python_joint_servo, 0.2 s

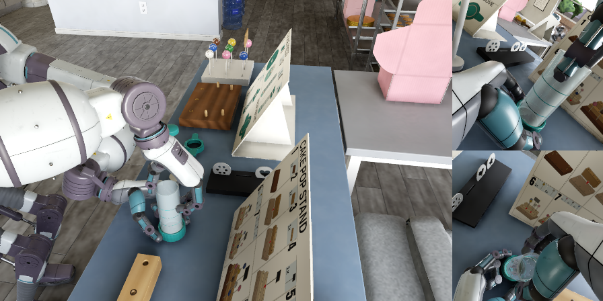R joints -14 117 55 102 95 -78 54, 716 -395 121, -35 13 -93, 88 -30 -38, 50, tips 21 19 153, 34 89 155, 9 90 154. L joints 106 -3 -89 99 3 -90 157, 706 -389 16, 52 -71 -47, -81 -59 0, 38, tips 22 -18 153, 21 -96 155, 9 -56 79. Torso joints 289. Base. Camera 805 -954 667, 5 79 -61, 100 -8 -1
right.servo_j([-0.251, 2.047, 0.954, 1.779, 1.665, -1.368, 0.938])
right.gripper.move(0.050)
right.move_thumb(0.021, 0.019, 0.153)
right.move_index(0.034, 0.089, 0.155)
right.move_middle(0.009, 0.090, 0.154)
left.servo_j([1.851, -0.059, -1.558, 1.726, 0.051, -1.571, 2.741])
left.gripper.move(0.038)
left.move_thumb(0.022, -0.018, 0.153)
left.move_index(0.021, -0.096, 0.155)
left.move_middle(0.009, -0.056, 0.079)
torso.move(0.289)
base.move(0.000, 0.000, 0.000)

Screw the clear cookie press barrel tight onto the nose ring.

right.servo_j([-0.231, 2.065, 0.922, 1.800, 1.629, -1.462, 1.420])
right.gripper.move(0.035)
right.move_thumb(0.022, 0.030, 0.152)
right.move_index(0.033, 0.081, 0.153)
right.move_middle(0.009, 0.083, 0.152)
left.servo_j([1.850, -0.062, -1.561, 1.720, 0.048, -1.570, 2.741])
left.gripper.move(0.023)
left.move_thumb(0.021, -0.030, 0.152)
left.move_index(0.022, -0.084, 0.154)
torso.move(0.290)
